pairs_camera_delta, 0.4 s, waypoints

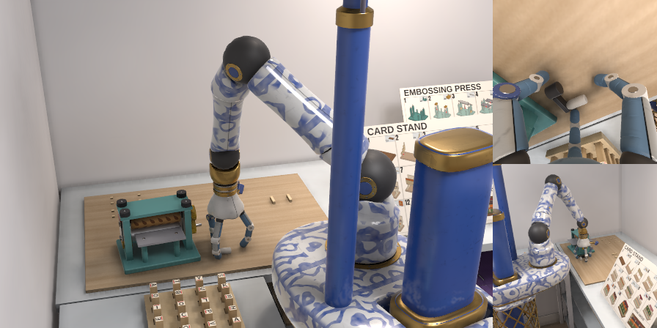R -51 203 1706, 1 91 42, 62 33 -71, 81, tips 0 -52 147, 36 21 147, -45 26 147. Base. Camera 935, -1 -91 -43

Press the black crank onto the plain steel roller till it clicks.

position x=+0 y=+1 z=+0 rotation rx=+0.1 ry=+0.7 rz=+0.5 grip=-28 thumb thumb_x=+0 thumb_y=+13 thumb_z=+0 index index_x=+0 index_y=+0 index_z=+0 middle middle_x=+9 middle_y=-6 middle_z=+0 | base forward=+0 left=+0 turn_left=+0.0
